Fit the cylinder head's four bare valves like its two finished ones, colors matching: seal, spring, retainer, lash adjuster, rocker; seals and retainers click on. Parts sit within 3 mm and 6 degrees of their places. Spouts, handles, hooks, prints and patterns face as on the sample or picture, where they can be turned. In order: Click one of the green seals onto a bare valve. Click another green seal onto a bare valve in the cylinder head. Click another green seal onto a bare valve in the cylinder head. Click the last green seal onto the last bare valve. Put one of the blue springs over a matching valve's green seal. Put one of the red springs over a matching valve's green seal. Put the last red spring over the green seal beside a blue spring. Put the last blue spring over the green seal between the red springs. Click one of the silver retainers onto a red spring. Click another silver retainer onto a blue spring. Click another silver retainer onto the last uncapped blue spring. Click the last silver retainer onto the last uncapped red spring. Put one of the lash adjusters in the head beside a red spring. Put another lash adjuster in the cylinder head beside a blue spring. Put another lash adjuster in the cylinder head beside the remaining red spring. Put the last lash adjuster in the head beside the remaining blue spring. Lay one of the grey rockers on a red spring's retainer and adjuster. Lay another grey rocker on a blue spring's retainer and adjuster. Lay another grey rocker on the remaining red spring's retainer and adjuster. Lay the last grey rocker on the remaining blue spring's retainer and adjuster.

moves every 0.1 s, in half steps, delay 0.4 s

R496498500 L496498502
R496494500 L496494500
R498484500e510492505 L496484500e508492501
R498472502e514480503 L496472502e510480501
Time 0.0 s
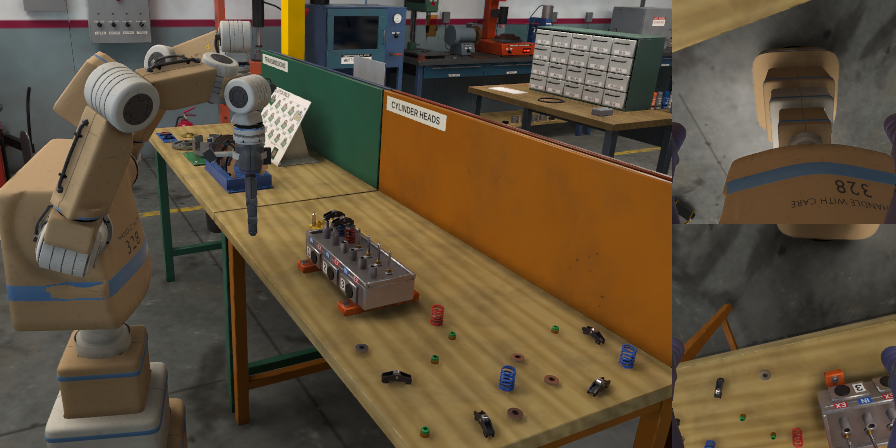C522 R462614536500600500483500599126t500426646i500574647e414552504 L447595600500600500517500401126t500575646i500426647e400557636

R498460502e514468503 L498460502e510470501
R496450500e507462511 L498450500e512466499
R496442500e499456520 L496442500e512466499
R496448502e499458516 L496450502e510466499
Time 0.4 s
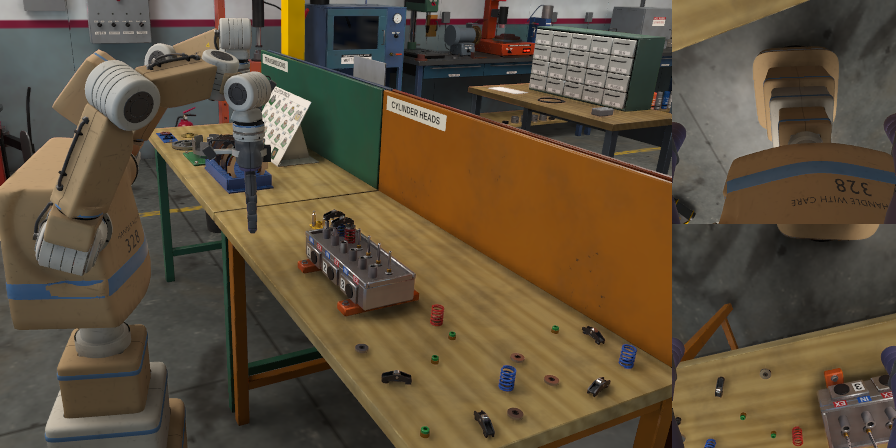C522 R462611536500600500483500599126t500426646i500574647e415550504 L447592600500600500517500401126t500575646i500426647e400555636

R498452502e499460510 L496454502e508466499
R498456502e501460508 L498454500e508466499
R496456500e502460506 L498456500e508466499
R496456500e504460504 L496458502e508464499
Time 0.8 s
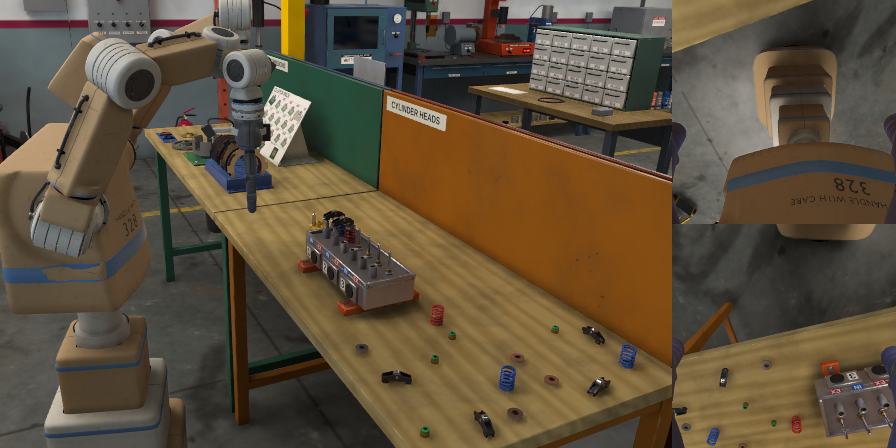C522 R462600536500600500483500599126t500426646i500574647e414541506 L447581600500600500517500401126t500575646i500426647e402547636

R498458500e504460502 L496458502e508464501
R498456500e502460504 L498456500e508466499
R496458500e504460502 L498458500e508466499
R496456502e504460504 L496456502e508466499
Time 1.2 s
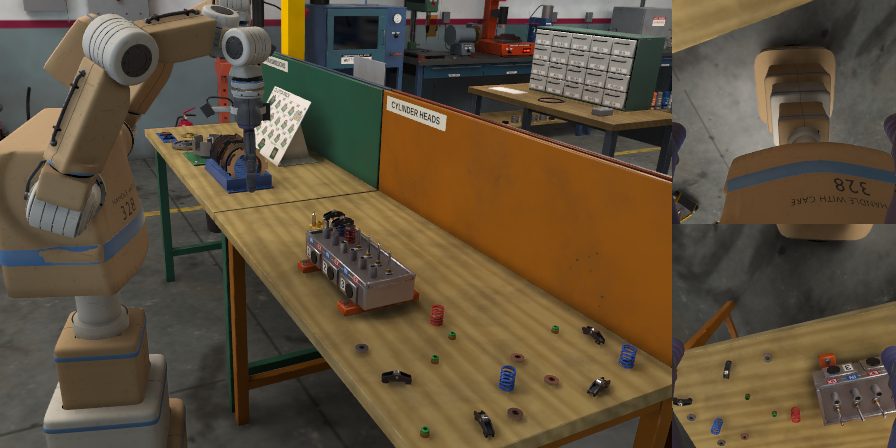C522 R462591536500600500483500599126t500426646i500574647e414531507 L447571600500600500517500401126t500575646i500426647e403538636

R498458502e504462502 L496458502e508466501
R498458500e506460500 L498458502e508464499
R496468500e511464491 L498468500e506464500
R496476500e511472491 L496476500e504470500
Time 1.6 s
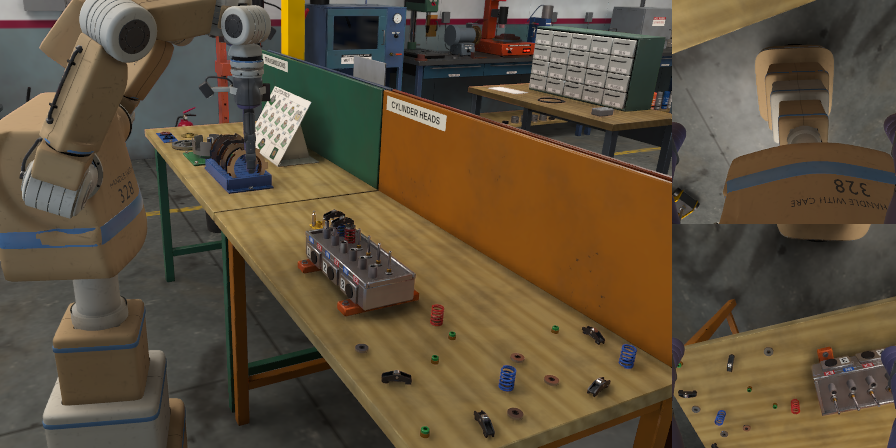C522 R462582536500600500483500599126t500426646i500574647e414523507 L447562600500600500517500401126t500575646i500426647e403530636

hold
hold
hold
hold
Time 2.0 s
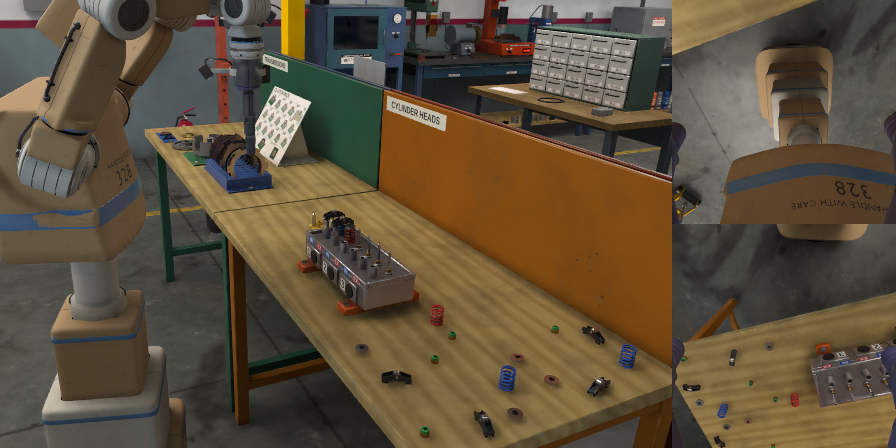C522 R462575536500600500483500599126t500426646i500574647e415514505 L447556600500600500517500401126t500575646i500426647e404522636

hold
L503506514t500488500i500512500
L510520529500498500500
R498498502 L515546545500496500500t500489500i500511500
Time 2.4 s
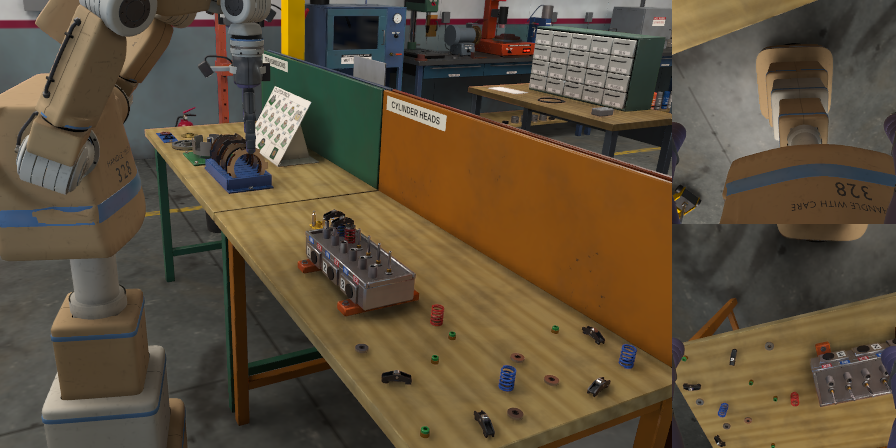C522 R462575536500600500483500599126t500426646i500574647e415514505 L447555600500600500517500401126t500575646i500426647e404522636

L516568557t500493499i500510499
L510566555500498500500t500494500i500511500
L502536530t500494500i500511500
Lt500494500i500512500
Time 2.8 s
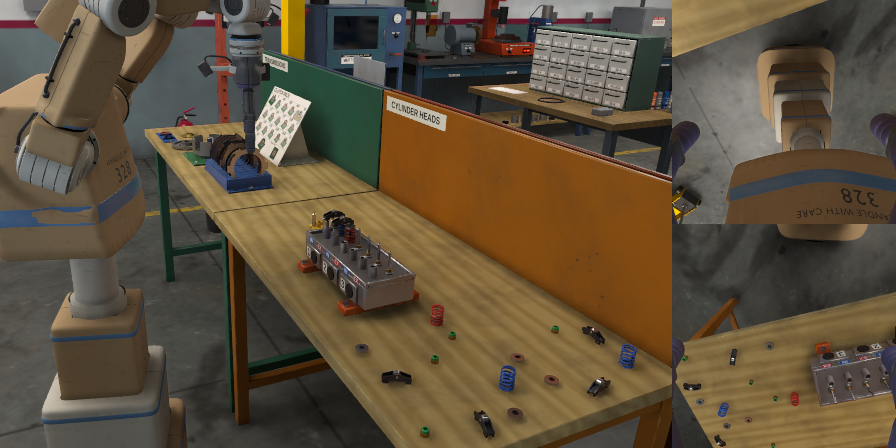C522 R462575536500600500483500599126t500426646i500574647e415514505 L450561605500600500518500402109t500563646i500438647e405522640

Lt500493500i500512500
Lt500493500i500512500
Lt500492500i500512500
L498498502t500492500i500512500
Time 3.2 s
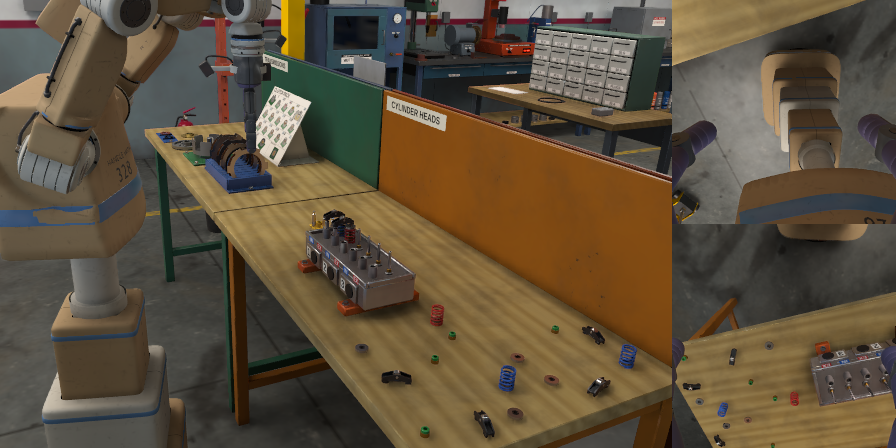C522 R462575536500600500483500599126t500426646i500574647e415514505 L452570613500600500519500402089t500556646i500450647e407524642

Lt500492500i500512500
Lt500492500i500512500
Lt500491500i500506500
L496498500500498500500t500488500i500505500
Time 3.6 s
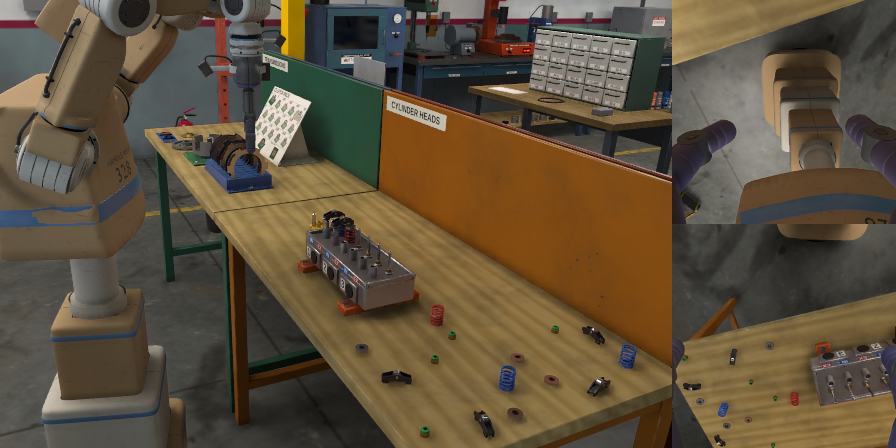C522 R462575536500600500483500599126t500426646i500574647e415514505 L452570612500600500519500402066t500546646i500464647e407524642

L492500497496494504500t500488500i500504500
L486502493491488509500t500488500
L483504489485482517500t500495498i500511497
L481504485478474523500t500499500i500501500
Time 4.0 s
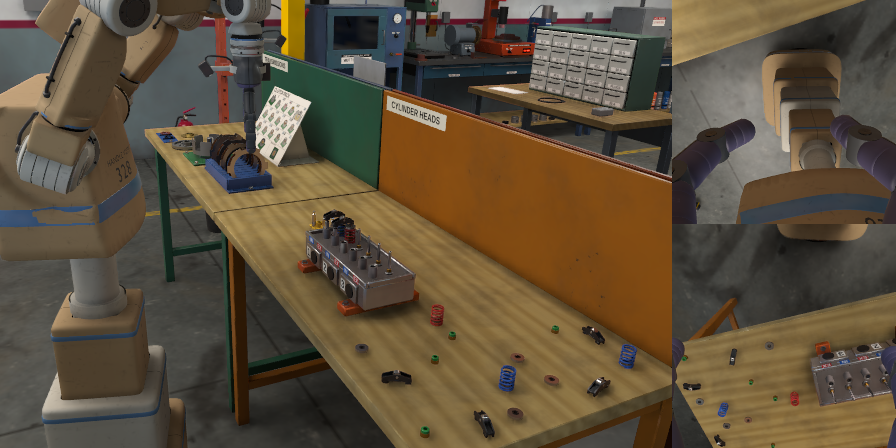C522 R462575536500600500483500599126t500426646i500574647e415514505 L452570612500600500519500402046t500536646i500473647e407524642

L481504481474466526500t500498500e504506534
L485502477472458528500e499504538
L492500473468450532500e499508544
L502502474466442536500e498512554
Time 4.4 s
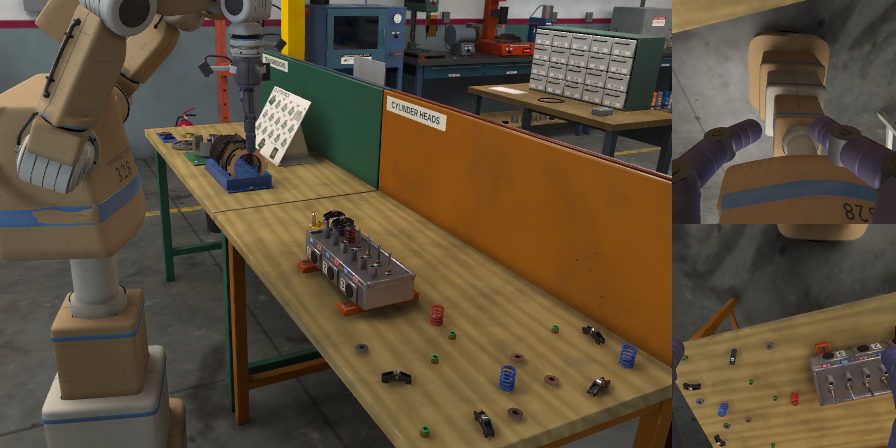C522 R462575536500600500483500599126t500426646i500574647e415514505 L449571610489599489533493406028t500526645i500481645e408525647

L515504481468438536500e496514558
L529510488470432534500e494518560
L540520501474428532500e492520562
L547534517480422533500e488522563
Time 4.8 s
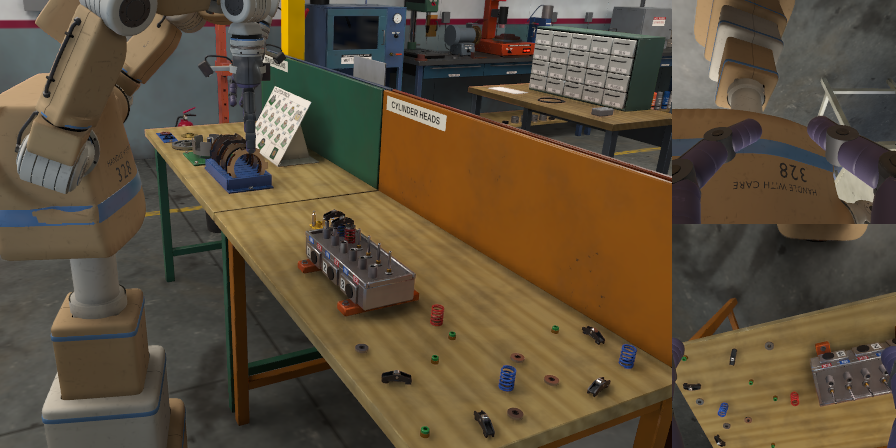C522 R462575536500600500483500599126t500426646i500574647e415514505 L448572603475588460567486427030t500524646i500477647e407526656

L548552535488420531500e486524565
L542572555498422530500e482526563
L529588574508426529500e480528561
L512602591518430527500e478530559
